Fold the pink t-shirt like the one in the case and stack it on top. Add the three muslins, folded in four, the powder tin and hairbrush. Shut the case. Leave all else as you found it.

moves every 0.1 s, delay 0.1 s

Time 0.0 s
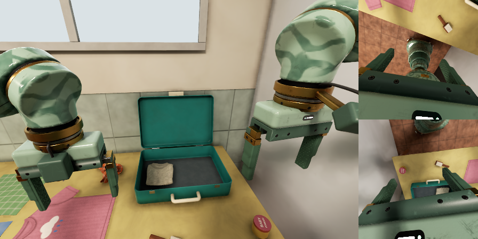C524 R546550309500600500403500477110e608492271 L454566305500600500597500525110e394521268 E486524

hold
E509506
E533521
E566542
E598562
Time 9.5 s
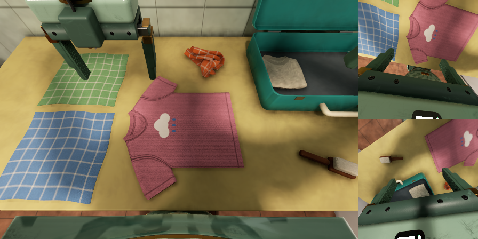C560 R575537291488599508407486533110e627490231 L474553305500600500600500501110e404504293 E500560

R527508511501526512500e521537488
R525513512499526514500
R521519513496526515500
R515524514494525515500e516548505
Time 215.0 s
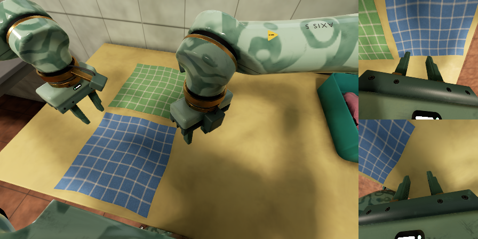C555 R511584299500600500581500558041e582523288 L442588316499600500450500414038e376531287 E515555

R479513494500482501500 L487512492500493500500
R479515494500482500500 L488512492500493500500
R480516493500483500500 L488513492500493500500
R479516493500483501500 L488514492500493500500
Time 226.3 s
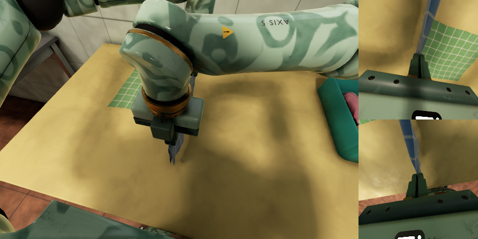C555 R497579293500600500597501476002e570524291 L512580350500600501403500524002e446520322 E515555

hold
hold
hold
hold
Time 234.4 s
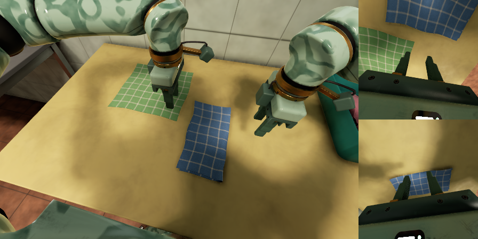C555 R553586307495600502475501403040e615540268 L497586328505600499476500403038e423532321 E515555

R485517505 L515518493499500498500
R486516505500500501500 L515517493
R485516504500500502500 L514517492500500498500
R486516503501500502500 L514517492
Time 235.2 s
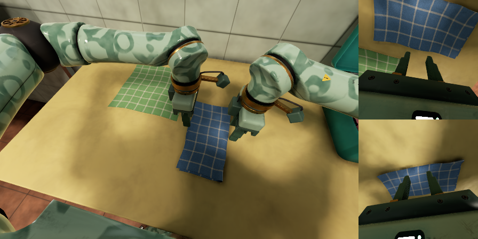C555 R540601312491600503475501403040e606552274 L510602321509600497476500403038e434544323 E515555

R492509502500500501500 L508509496
hold
hold
L500499499
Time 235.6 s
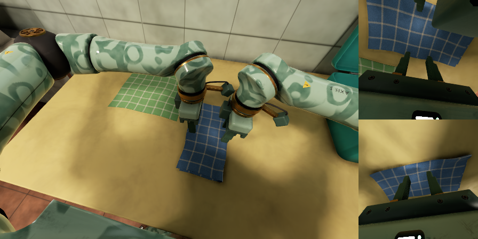C555 R537605312491600503475500403040e605553275 L513606320510599497476500403038e436546323 E515555

R500501500 L500501499
R502508499 L499508499
R504515498 L498515499
R504516498 L498517499
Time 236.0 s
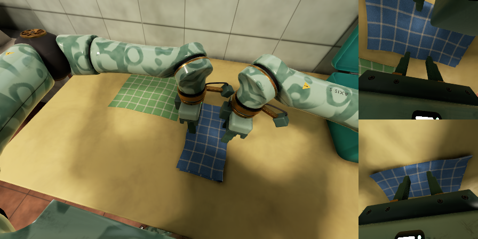C555 R538606312490600503475500403040e605554274 L513607320510599497476500403038e435547323 E515555

R503514499 L498515499
R502511499 L499511499
R501508499 L500508499
R500506499 L500506499
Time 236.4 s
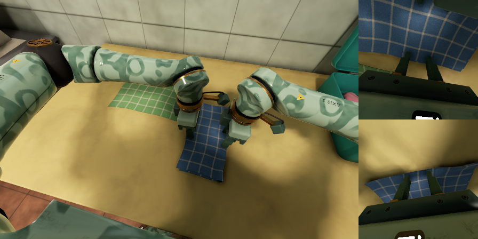C555 R539613312491600503475500403040e606558272 L512614320510599497476500403038e435551322 E515555

R500505500 L500504500
L500502500
hold
hold
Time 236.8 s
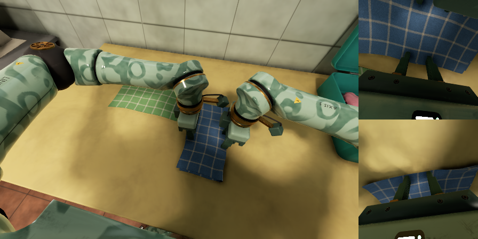C555 R539615312491600503475500403040e606559272 L512616320510599497476500403038e435552322 E515555

R500501500500500500493 L500502500500500500494
hold
hold
hold
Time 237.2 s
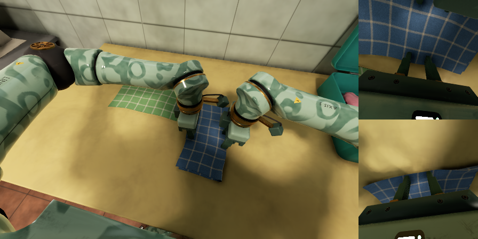C555 R539615312491600503475500403040e606559272 L512616320510599497476500403032e435552322 E515555

hold
hold
R500501500500500500493 L500502500500500500493
hold
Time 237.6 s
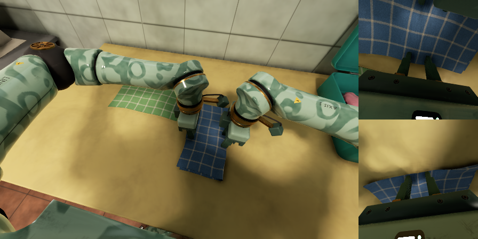C555 R539615312491600503475500403026e606559272 L512616320510599497476500403032e435552322 E515555

hold
L499502500500500500504
hold
hold
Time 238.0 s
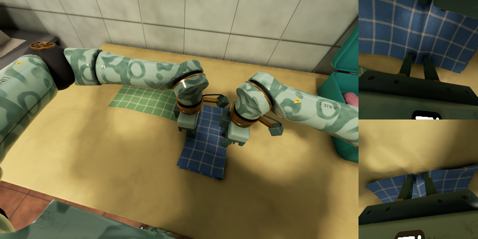C555 R539615312491600503475500403026e606559272 L512616320510599497476500403026e435552322 E515555

R500501499500500500493 L500502500500500500493
hold
R500501500
hold
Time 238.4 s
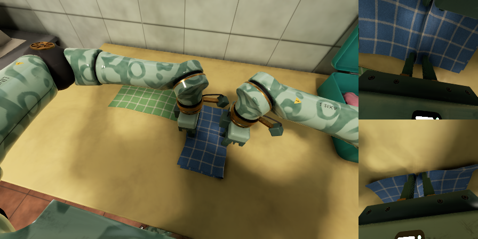C555 R539615312491600503475501403019e606559272 L512616320510599497475500403020e435552322 E515555

hold
R500501500500500500493 L499502500500500500493
hold
hold
R500501500500500500496 L500502500500500501495
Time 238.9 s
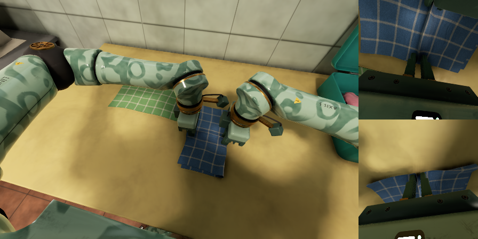C555 R539615312491600503475501403013e606559272 L512616320510599498475500403013e435552322 E515555

hold
R500501499500500500497
hold
R500501500500500500506
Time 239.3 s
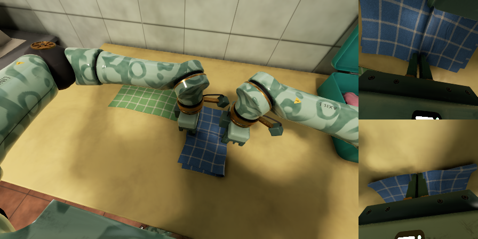C555 R539615312490599503475501403002e606559272 L512616320509600498475500403007e436551322 E515555

hold
hold
hold
R500501499500500500495 L499502499499500500495
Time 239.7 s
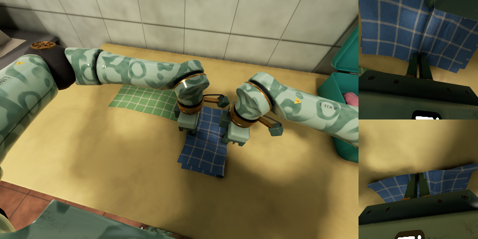C555 R539615312490599503475501403007e606559272 L512616320509600498475500403007e436551322 E515555

hold
hold
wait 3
L500502499500500500510
L500502499500500500508
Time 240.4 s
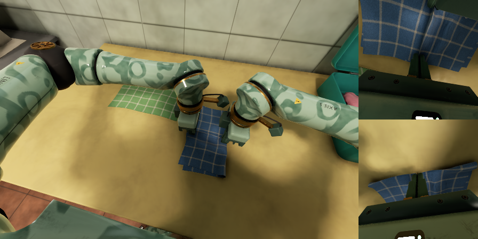C555 R539615312490599504475501403002e606559272 L512616320509600497475499403002e435552322 E515555

hold
L499502500
hold
hold
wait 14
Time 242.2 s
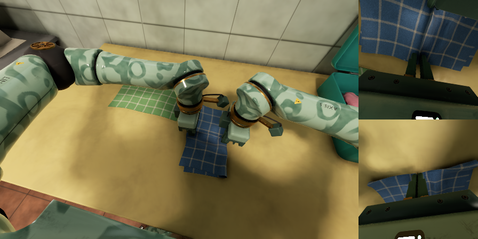C555 R539615312490599504475501403002e606559272 L512616320510599497475500403010e435552322 E515555

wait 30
L499502500500499500510
hold
L500502499500500500500
hold
L499502500500500500510
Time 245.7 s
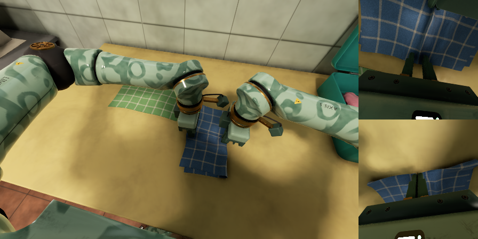C555 R539615312490599504475501403002e606559272 L512616320510599497476500403020e435552322 E515555

hold
hold
hold
L500502500500500501510
hold
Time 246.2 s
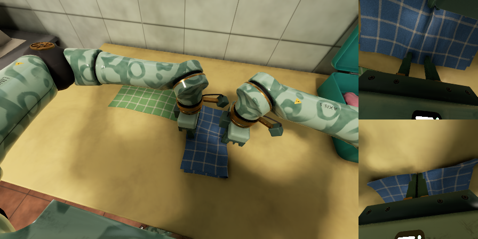C555 R539615312490599504475501403002e606559272 L512616320510599497476500403039e435552322 E515555

L500502499500500500500
hold
hold
hold
L499498500
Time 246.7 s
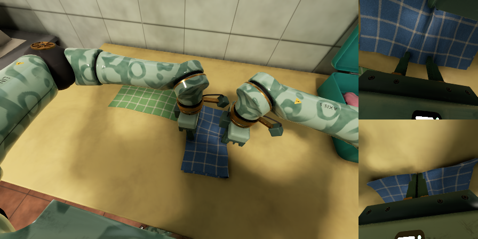C555 R539615312490599504475501403002e606559272 L512616320510600498476500403039e435552322 E515555

L499495500500500500503
L497495500
L495497500
L495500500
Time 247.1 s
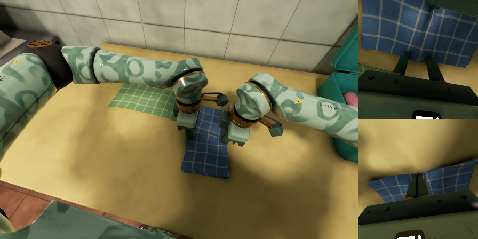C555 R539615312490599503475501403002e606559272 L511614320510600498476500403042e435551322 E515555

L497501500
L498504500
L499507500
L500505500
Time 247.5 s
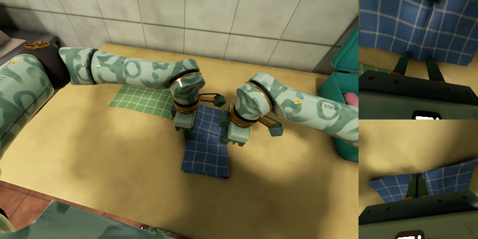C555 R539615312490599503475501403002e606559272 L510616320510599498476500403042e433552321 E515555

hold
hold
L500502500500500500494
hold
hold
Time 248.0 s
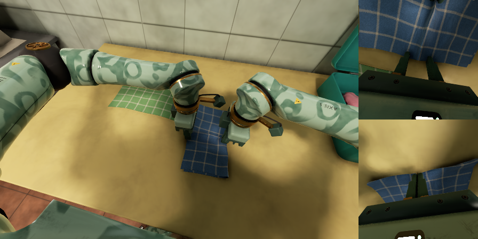C555 R539615312490599504475501403002e606559272 L510616320510599497476500403036e433552322 E515555

hold
L500502499500500500492
hold
hold
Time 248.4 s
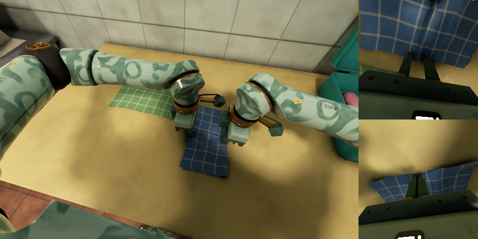C555 R539615312490599504475501403002e606559272 L510616320510599498476500403029e433552321 E515555

hold
L500502499500500500492
hold
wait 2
L500502500499500500493
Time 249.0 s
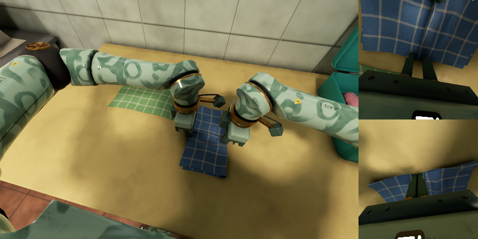C555 R539615312490599504475501403002e606559272 L510616320510599498476500403021e433552321 E515555

hold
hold
hold
L499502499501500500494
hold
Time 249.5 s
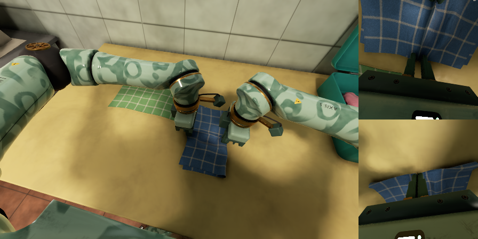C555 R539615312490599504475501403002e606559272 L510616320510599497476499403014e433552321 E515555

hold
L500502499499500501500
L500502499499500501495
hold
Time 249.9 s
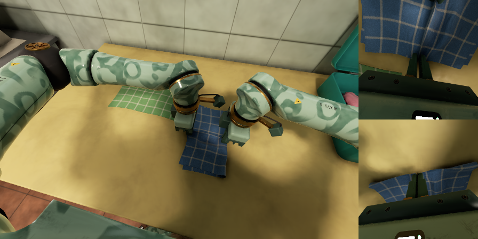C555 R539615312490599504475501403002e606559272 L510616320510599497476500403007e433552321 E515555

hold
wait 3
R501497500 L500498499
R501492500 L500493499
R500488500 L500489500
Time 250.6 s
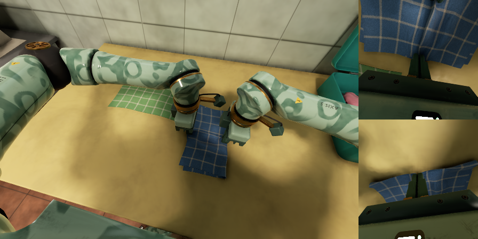C555 R539613312490599503475501403002e606558272 L510614320509600497476499403002e433551321 E515555

R499488499 L500488500
R500488499 L500488499
R500488500 L500488499
R500488500 L500488499
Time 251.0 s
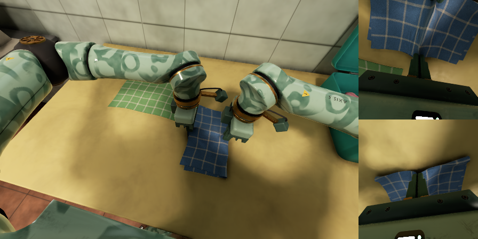C555 R539608312490599503475501403002e606555273 L510609320510599497476499403002e433548322 E515555

R500489499 L500489499
R500489499 L500489499
R500489500 L500489500
R500489500 L500488500
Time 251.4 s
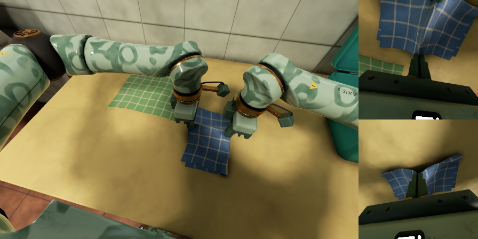C555 R539603312490599503475501403002e607552274 L510604320510599497476499403002e433545322 E515555

R500489499 L500489499
R500493499 L500494499
hold
hold
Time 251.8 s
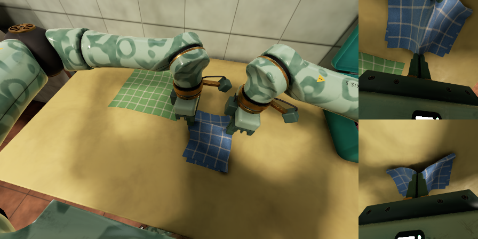C555 R539600312490599503475501403002e607551274 L510601320510599497476499403002e433544323 E515555

hold
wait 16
L501503499500500500540
L501507499500500500540
L501508500500500500540
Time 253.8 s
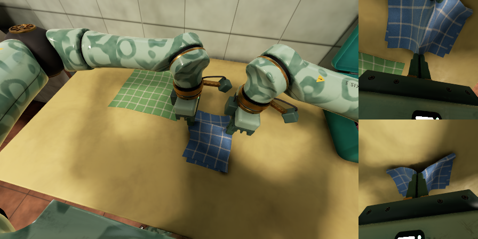C555 R539600312490599503475501403002e607551274 L510603320510599497476499403029e433545323 E515555

L501508499500500500515e502501500
L502509499
L502508499
L501509499
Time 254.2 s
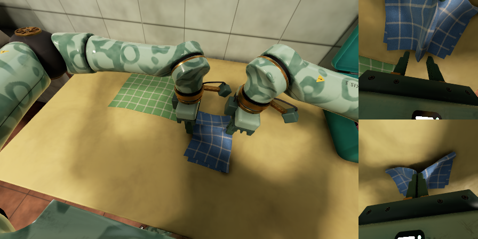C555 R539600312490599503475501403002e607551274 L511607320509600497476499403042e434546322 E515555

L501508500
hold
hold
hold
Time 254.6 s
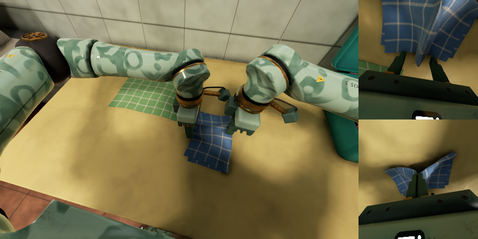C555 R539600312490599503475501403002e607551274 L511609320509600497476499403057e435547322 E515555

hold
hold
L501503499500500500491
L502505498500500500482
L502504498
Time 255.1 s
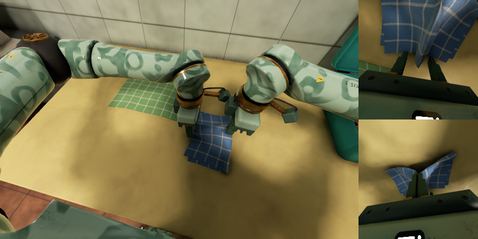C555 R539600312490599503475501403002e607551274 L512611319509599497476499403039e435548322 E515555

hold
hold
L500499499501500500492
hold
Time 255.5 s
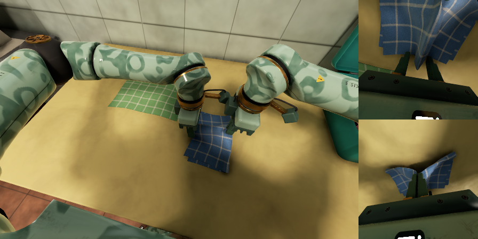C555 R539600312490599503475501403002e607551274 L512611319509600497476499403031e435549322 E515555

hold
L500500500
L500500500500500500493
hold
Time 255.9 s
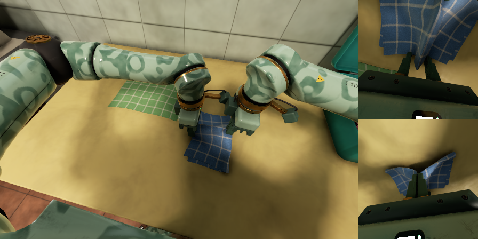C555 R539600312490599503475501403002e607551274 L512611319509600497476500403024e436548322 E515555

hold
hold
L500499499500500500491
hold
hold
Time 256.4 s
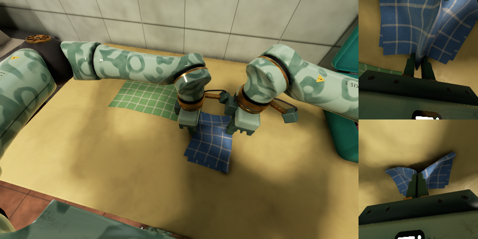C555 R539600312490599503475501403002e607551274 L512611319509600497476500403015e436549322 E515555

hold
L500500500500500500493
hold
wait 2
L500499499500500500495
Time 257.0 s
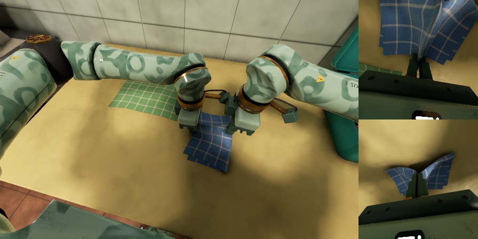C555 R539600312490599503475501403002e607551274 L512611319509600497476500403007e436549322 E515555

hold
hold
hold
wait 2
R500493500 L499493500
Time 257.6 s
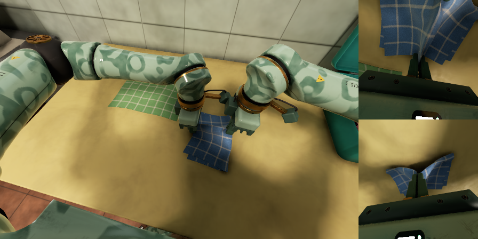C555 R539600312490599503475501403002e607551274 L512611319509600497476500403004e436549322 E515555

R500486500 L499486500
R499483499 L500483499
R500483499 L500483499
R500484499 L500483499
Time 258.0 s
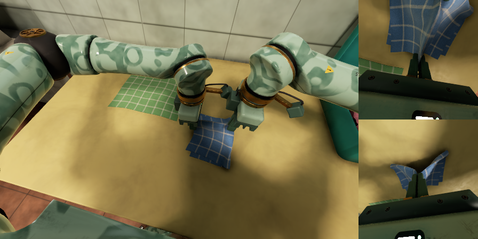C555 R539594312490599503475501403002e607547275 L512604319509600497476500403004e435545323 E515555

R500484500 L500483499
R500483500 L500483500
R500483500 L500483500
R500483501 L500482501
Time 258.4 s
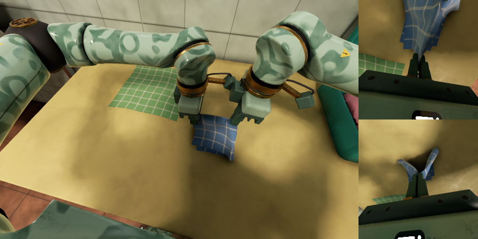C555 R539587312490599503475501403002e607544275 L512598319509600497476500403004e435542323 E515555

R501482502 L500482502
R501482505 L501481505
R502482508 L502481507
R502482510 L503481510
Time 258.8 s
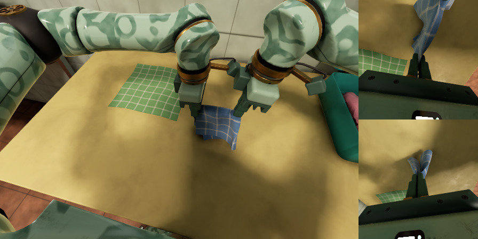C555 R540578315490599503475501403002e606538276 L513589321509600497476499403004e436536323 E515555

R503481512500500499500 L503481512
R503481514 L503480514
R504481515 L504480515
R504480517 L504480516
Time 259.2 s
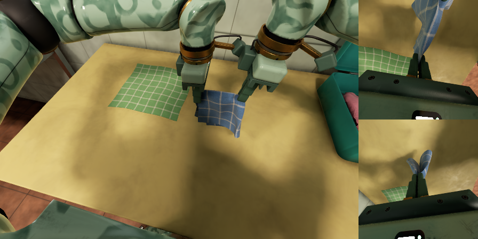C555 R541570321491600503475500403002e604531278 L515580328509600497476499403004e438530323 E515555

R504482516 L504481516
R502489510 L503488510
hold
R500499499
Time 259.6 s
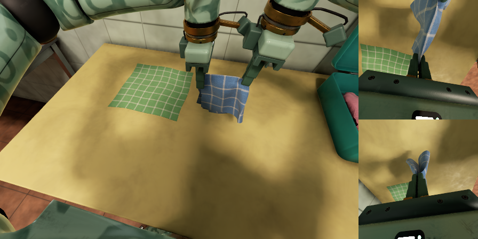C555 R542565326491600503475501403002e602527279 L516575332509600497476499403004e440526323 E515555

hold
hold
hold
hold
